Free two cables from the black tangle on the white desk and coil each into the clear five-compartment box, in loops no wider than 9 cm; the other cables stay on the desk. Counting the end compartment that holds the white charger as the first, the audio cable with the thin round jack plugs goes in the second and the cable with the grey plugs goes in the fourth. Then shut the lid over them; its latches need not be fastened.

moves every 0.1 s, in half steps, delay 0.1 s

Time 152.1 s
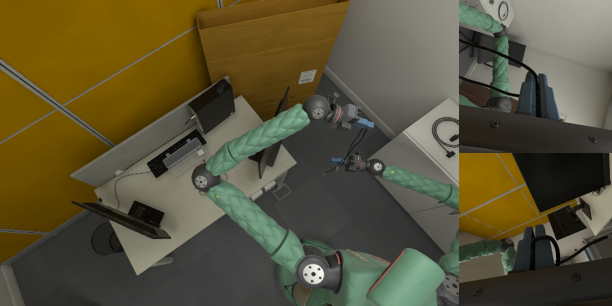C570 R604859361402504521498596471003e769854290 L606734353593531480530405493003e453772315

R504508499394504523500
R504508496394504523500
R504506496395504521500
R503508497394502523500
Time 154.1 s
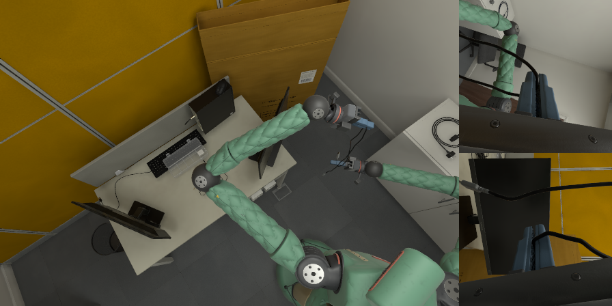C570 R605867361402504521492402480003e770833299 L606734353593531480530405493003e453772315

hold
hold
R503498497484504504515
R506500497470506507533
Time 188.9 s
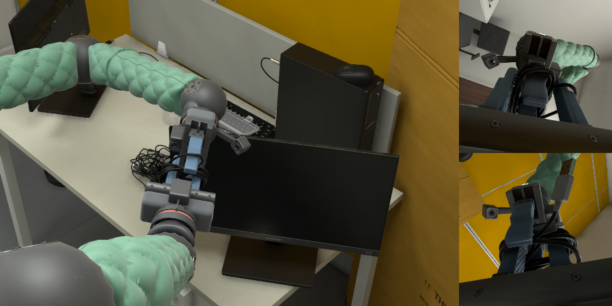C540 R483694475510496599401486509026e461609329 L484694460491503400516401495050e410726607

hold
hold
L491496497501502502503
hold
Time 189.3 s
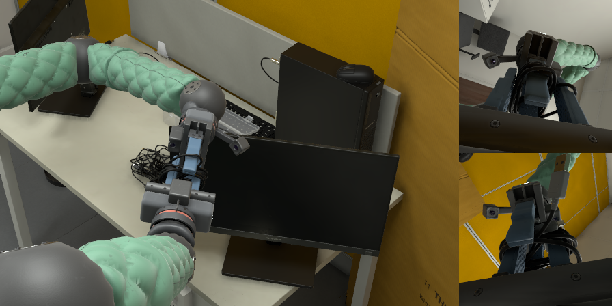C540 R483694475510496599401486509026e461609329 L483694460491503400516401495050e410727607

hold
R502496496499500498490 L493498497
R502496496499500498490 L495500496500500500504
R502496496502500499490 L495500496
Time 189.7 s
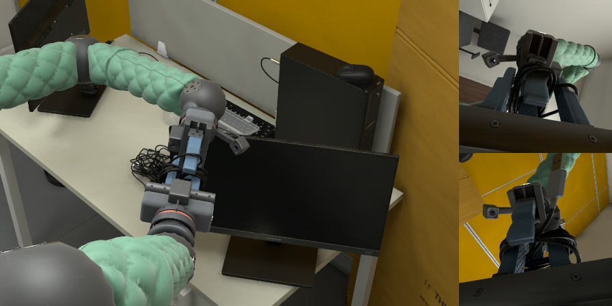C540 R483694475510497599401486509020e461609329 L483694460491504401517402495056e410727608

R498496497502500499492 L498500497
R498496497500500500492
R498496497499500498492 L498500497
hold
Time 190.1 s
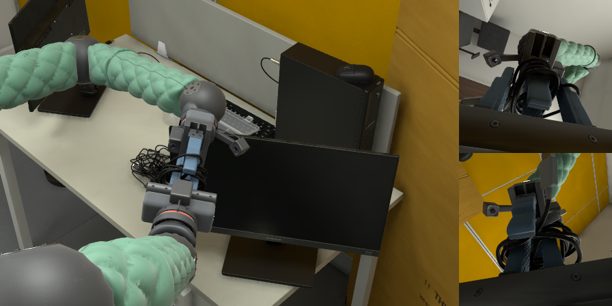C540 R484694475510496599401486509007e461609329 L483695460491504400517402495057e410727607

R496498498500500500504 L496498498500500500497
L496496498500500500509
L498496497500500500490
hold
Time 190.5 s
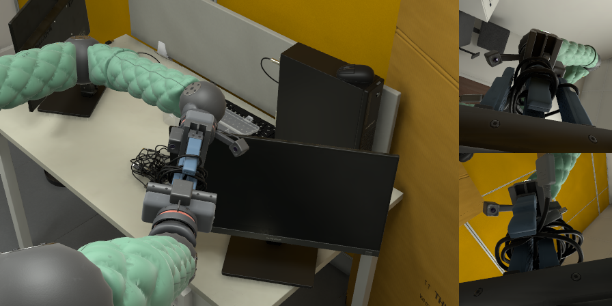C540 R484694475510497599401486509009e461609329 L483695460491503400517402495056e410727607

L498498497500500500506
hold
hold
hold
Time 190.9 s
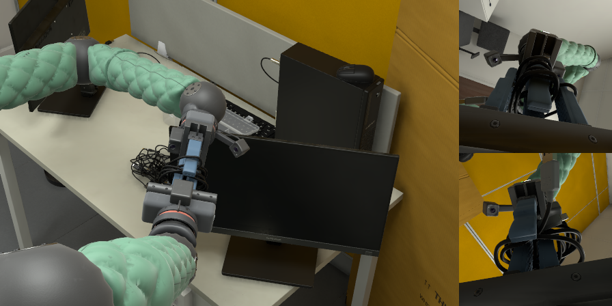C540 R484694475510497599401486509009e461609329 L483695460491503400517402495056e410727607

hold
hold
hold
hold
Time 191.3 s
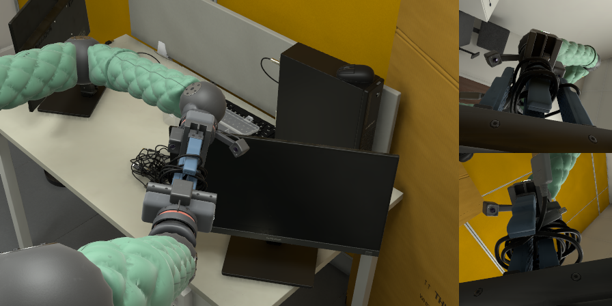C540 R484694475510497599401486509009e461609329 L483695460491503400517402495056e410727607

L496496498500500500493
hold
R496498493
R496498486e504506499
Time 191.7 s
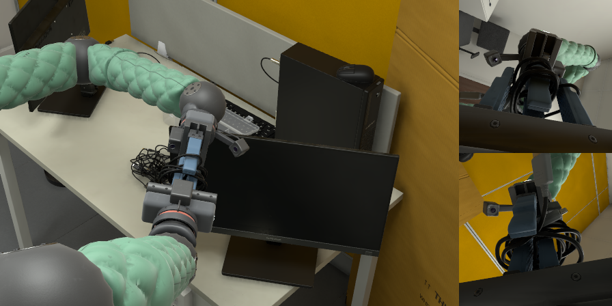C540 R484694475510497599401486509009e461609329 L483695460491503400517402495050e410727607

R497498481e501506494
R495498477e501508490 L498496497
R494498476e501510487
R495498474e501510487
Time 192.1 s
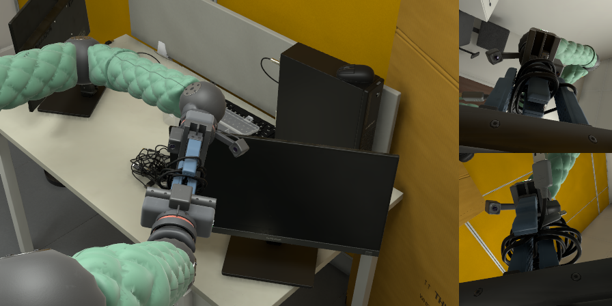C540 R484694472510496599401486509009e459609327 L483695460491503400517402495050e410727607

hold
R497498492
hold
hold
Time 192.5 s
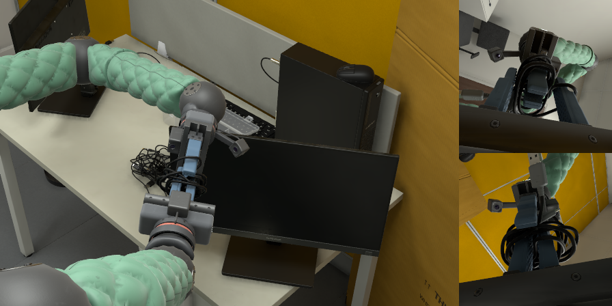C540 R483694469510496599401486509009e458609324 L483695460491503400517402495050e410727607

R496498498
hold
hold
hold
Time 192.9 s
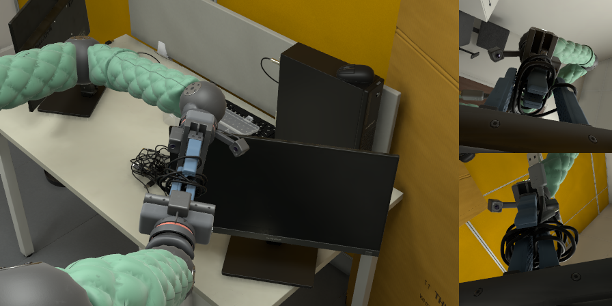C540 R483694469510497599401486509009e458609324 L483695460491503400517402495050e410727607

R497496502501498509504e517532486 L496498498502500499505
R497496507502498521508e524554470
R499498506505500533500 L498496497500500500500
R500498507506500542500
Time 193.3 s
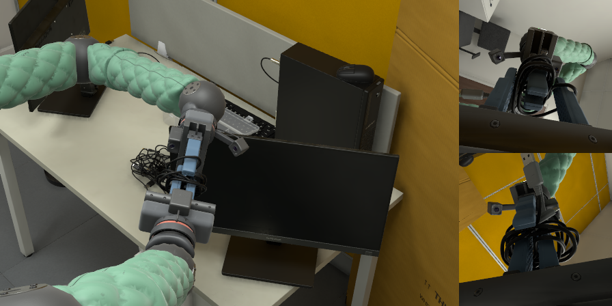C540 R483694470509497600403476508017e461616319 L483695460491504400517402495055e410727607

R498496511504498546500
R497496509504498543500e518540488 L497498499
R497496502503498527500e516536487
hold
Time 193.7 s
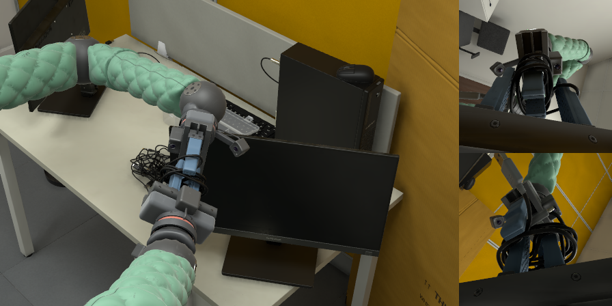C540 R484694472509496599414449506017e463620317 L483695460491503400517402495055e410727607

hold
hold
R497496499
hold
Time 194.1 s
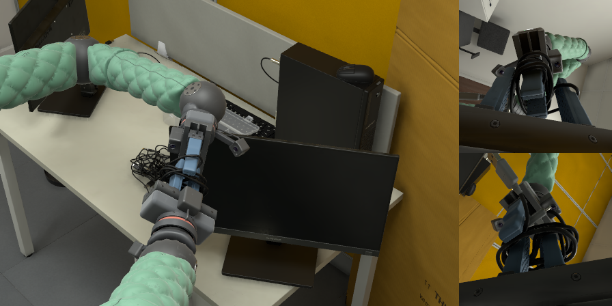C540 R484694472509496600416445506017e463622316 L483695460491503400517402495055e410727607

hold
hold
hold
L498496497500500500505
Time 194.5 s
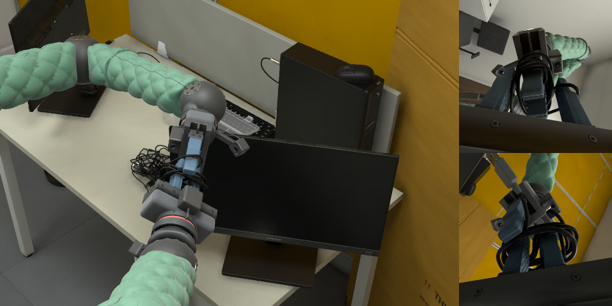C540 R484694472509496600416445506017e463622316 L483695460491503400517402495055e410727607

hold
L496498498
L496498498
hold
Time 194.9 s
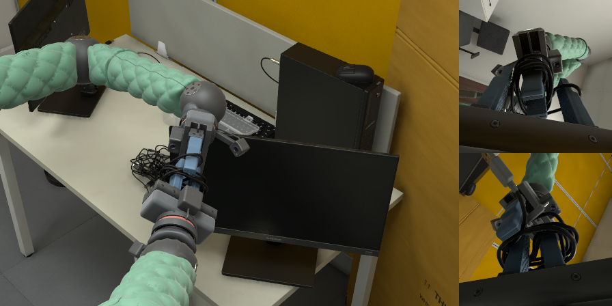C540 R484694472509496600416445506017e463622316 L483695460491503400517402495060e410727607

L497496492
L497498488
L497498488
L496496491
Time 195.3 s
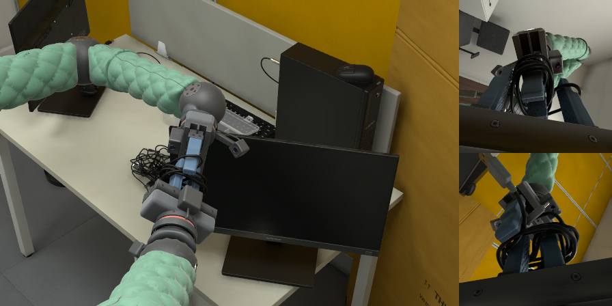C540 R484694472509496600416445506017e463622316 L483695459491503400517402495060e411727607

L496496493
hold
L498496497500500500494
hold
